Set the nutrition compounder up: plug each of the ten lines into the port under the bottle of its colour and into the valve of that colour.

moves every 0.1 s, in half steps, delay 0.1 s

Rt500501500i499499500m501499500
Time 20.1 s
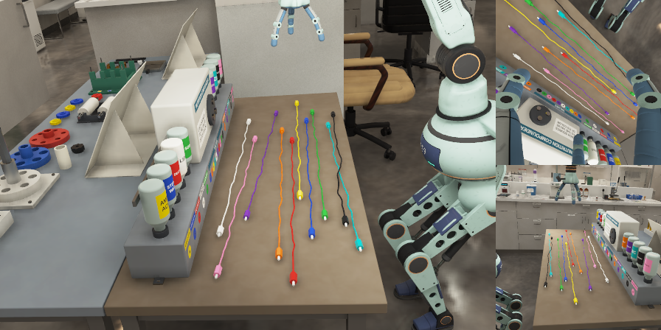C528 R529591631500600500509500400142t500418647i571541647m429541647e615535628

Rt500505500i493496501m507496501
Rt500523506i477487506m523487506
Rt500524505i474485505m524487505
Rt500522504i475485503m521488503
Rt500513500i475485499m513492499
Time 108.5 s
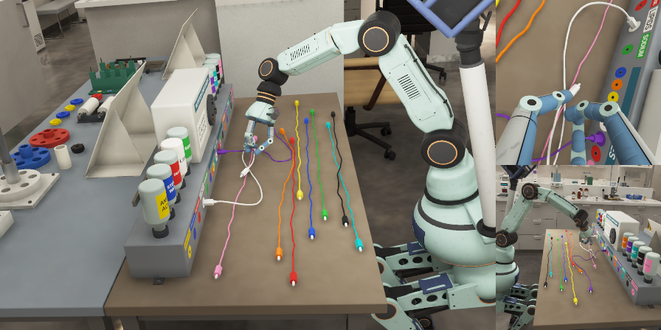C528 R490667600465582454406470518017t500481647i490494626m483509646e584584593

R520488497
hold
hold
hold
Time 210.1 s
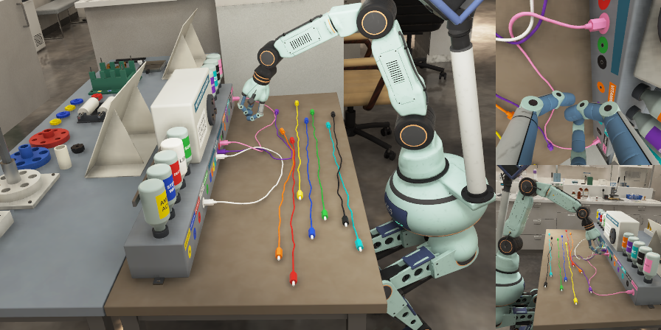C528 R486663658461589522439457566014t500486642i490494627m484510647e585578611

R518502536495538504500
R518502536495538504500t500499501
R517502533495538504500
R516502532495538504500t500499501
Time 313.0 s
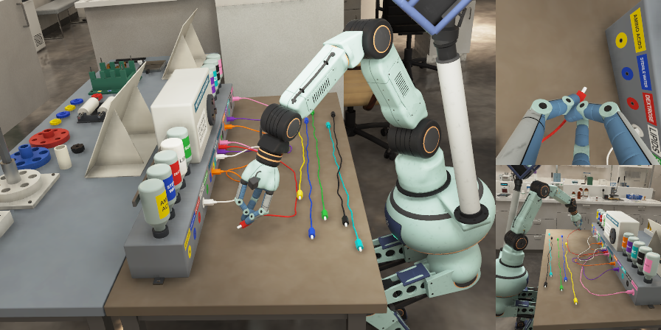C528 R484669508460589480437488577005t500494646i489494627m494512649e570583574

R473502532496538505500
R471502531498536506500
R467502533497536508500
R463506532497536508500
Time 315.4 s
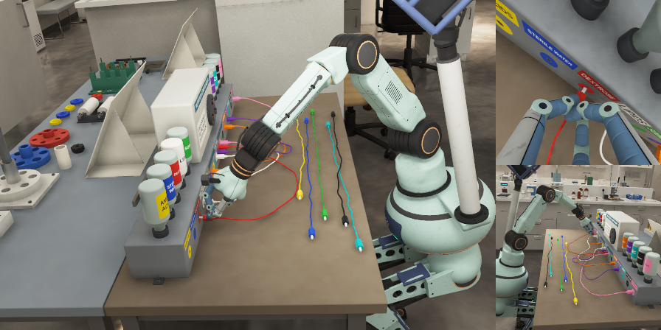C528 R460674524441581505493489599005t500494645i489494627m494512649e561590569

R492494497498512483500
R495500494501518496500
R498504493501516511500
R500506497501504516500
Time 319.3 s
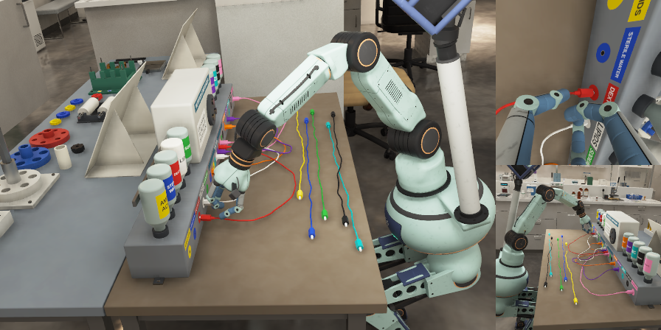C528 R464672524452588503418454535021t500477647i489494627m482510647e561589570

R500500500524460495500
hold
hold
hold
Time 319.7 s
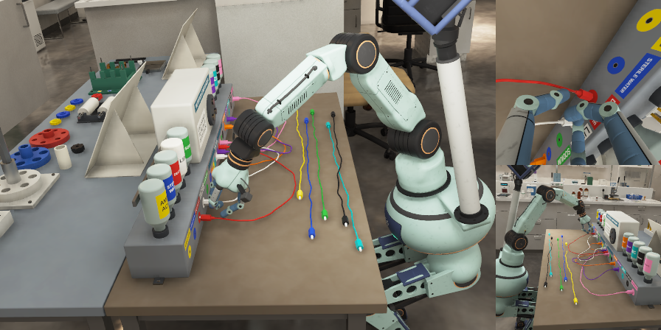C528 R464672524454589504412453507021t500477647i489494627m482510647e561590570

Rt500517501i518510490m504498479
R498502499t500522500i525515483m502499462
R497504498i522513486m500501467
R496508499i513507493
R497508500t500504499i505503497m497502495
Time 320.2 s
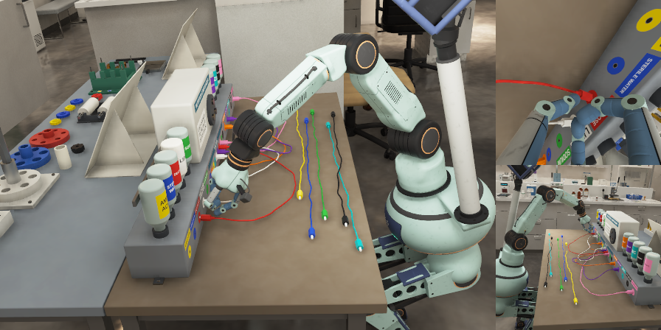C528 R464672524454589504412453507004t500496647i509506612m486508614e560591569

R498508499i504502498m498501498
Rt500501500
R498502499t500499501
R497500500t500499500
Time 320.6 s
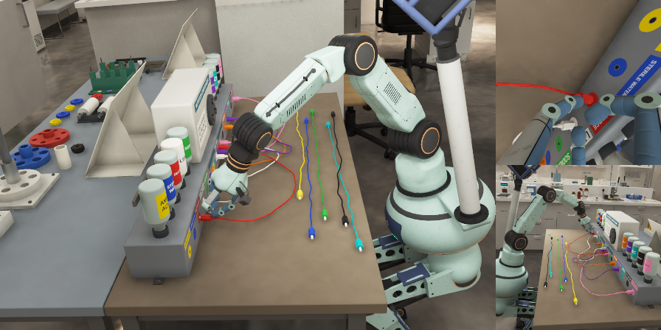C528 R464673524454588504412453507009t500500647i516509608m484510608e560591569

R493500502t500500499
R490498503t500501499
R492498501
R490496503499500502500
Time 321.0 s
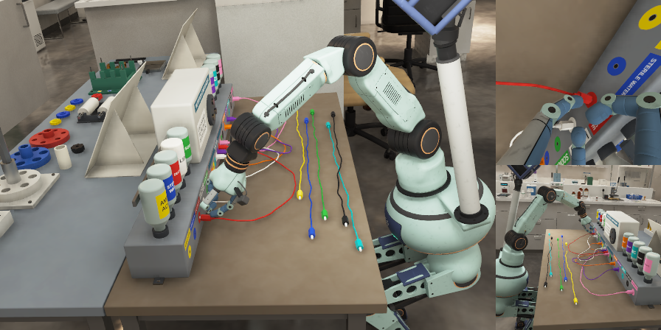C528 R463674524454589504412454507010t500500646i516509608m483510608e559592569

R488496503
R485492503t500504498
R483492502
R482494501t500507497
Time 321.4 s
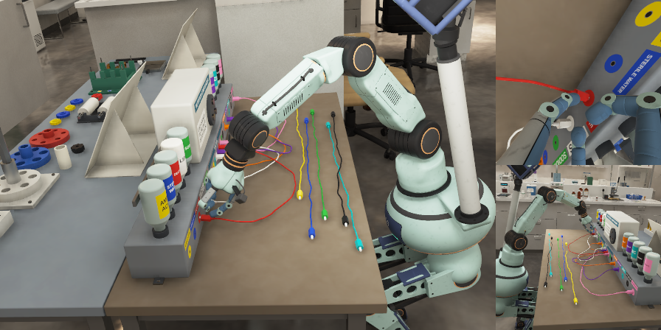C528 R461672524454589504412454507014t500493650i516509608m483510608e558592569

R482498501
Rt500511495
R484502501t500513494
R482502501t500515493
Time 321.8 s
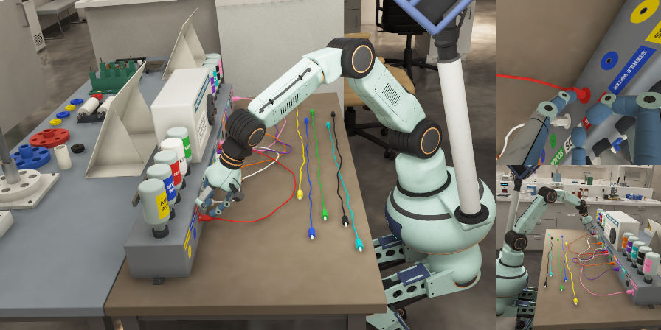C528 R460671524454589504411454508017t500488652i516509608m483510608e558593569

R480502503t500517492
R480502503t500520491
R479504501t500523490
R479502501t500525488
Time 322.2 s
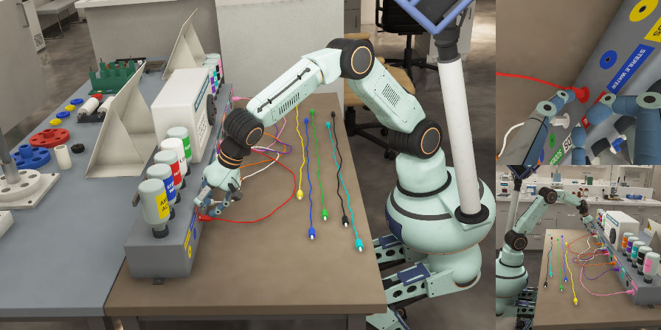C528 R459671525455589504411455508019t500485653i516509608m483510608e557593568

Rt500527487
R479502501t500529485
Rt500530484
R479502501t500532482
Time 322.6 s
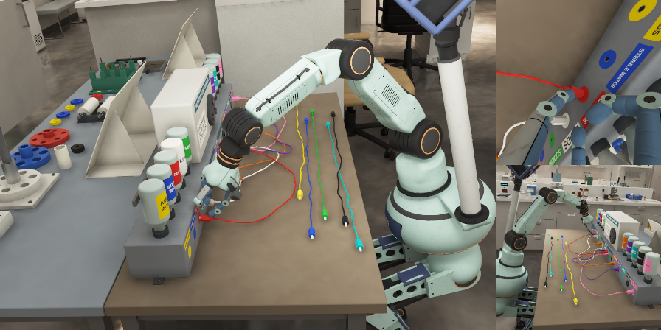C528 R459671525456590504411455508019t500485653i516509608m483510608e557594568

R479504501t500530481
Rt500530481
R482506501t500532480
R501512498t500533478
R520514497t500532478
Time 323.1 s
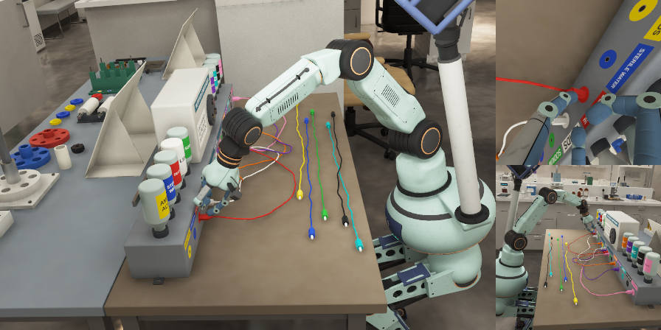C528 R459671525456590504411456507015t500491651i517509608m483510608e557594568

R520498497t500530478
R510482500t500510492
R506484499t500488510
Rt500483513
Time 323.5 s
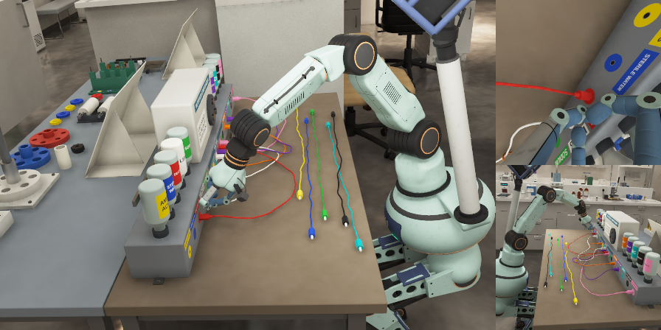C528 R463671524453588504412453508025t500523630i517509608m483510608e560591570

Rt500484511
Rt500489507
Rt500501498i491495503m509495503
Rt500495500
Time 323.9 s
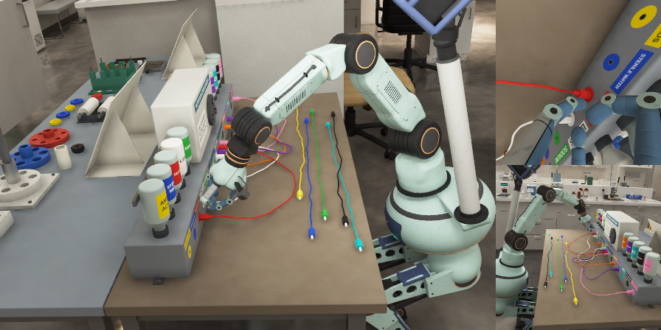C528 R463670524453588503412453507011t500503645i517509608m483510608e560590570

Rt500482504i491495503m509494503
Rt500483504i490494502m509494502
Rt500483502i490494502m509494502
Ri489495501m509496503
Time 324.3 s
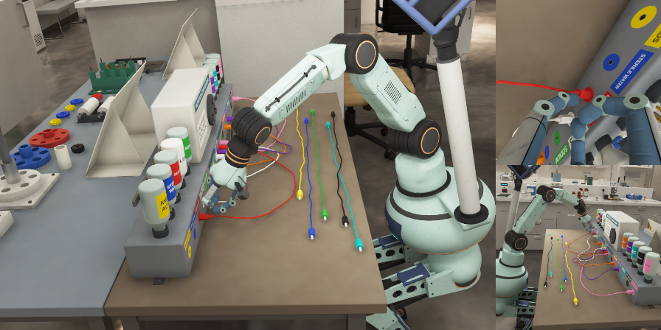C528 R463670524453588503412453507003t500489647i508503614m492504613e560590570

Rt500496498i489496501m508498504
Rt500501497i488497501m506500504
Rt500504497i488497500m505501505
Rt500505496i488497500m504502505
